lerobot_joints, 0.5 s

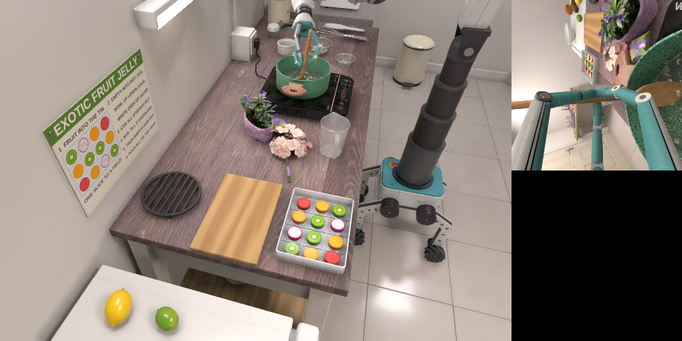R joints 57 6 -58 76 100 -59 156, 568 303 208, -17 90 -41, -43 -44 -79, 5, tips 0 -6 198, 5 2 200, -13 9 199. Torso joints 500. Base. Camera 412 1464 808, 20 -69 -69, -96 -27 0
{"j1.pos": 56.7, "j2.pos": 6.1, "j3.pos": -58.3, "j4.pos": 76.0, "j5.pos": 99.7, "j6.pos": -58.9, "j7.pos": 156.0, "grip.pos": 3, "thumb_x.pos": 0.0, "thumb_y.pos": -5.7, "thumb_z.pos": 198.0, "index_x.pos": 5.0, "index_y.pos": 2.0, "index_z.pos": 199.6, "middle_x.pos": -13.4, "middle_y.pos": 9.0, "middle_z.pos": 199.5, "t1.pos": 499.7, "forward.pos": 0.0, "left.pos": 0.0, "turn_left.pos": 0.0}

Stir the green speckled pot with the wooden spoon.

{"j1.pos": 51.2, "j2.pos": 19.1, "j3.pos": -56.8, "j4.pos": 93.8, "j5.pos": 100.0, "j6.pos": -58.6, "j7.pos": 160.5, "grip.pos": 0, "thumb_x.pos": -1.0, "thumb_y.pos": 2.2, "thumb_z.pos": 195.1, "index_x.pos": -5.0, "index_y.pos": 1.0, "index_z.pos": 195.5, "middle_x.pos": 1.6, "middle_y.pos": -2.0, "middle_z.pos": 193.5, "t1.pos": 499.7, "forward.pos": 0.0, "left.pos": -0.2, "turn_left.pos": 0.0}
